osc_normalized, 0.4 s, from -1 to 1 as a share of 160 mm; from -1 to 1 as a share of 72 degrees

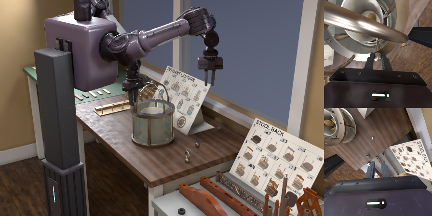R 500 -333 367, 0 0 -100, 68 -74 0, 18. L 382 54 202, 0 0 -100, -100 -3 0, 22. Base. Camera -988 -1392 990, 68 62 -38, 67 -74 0

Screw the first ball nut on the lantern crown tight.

[0.000, 0.000, 0.000, 0.000, 0.000, 0.000, 0.67, 0.000, 0.000, 0.000, 0.000, 0.000, -0.698, 0.33, 0.000, 0.000, 0.000]
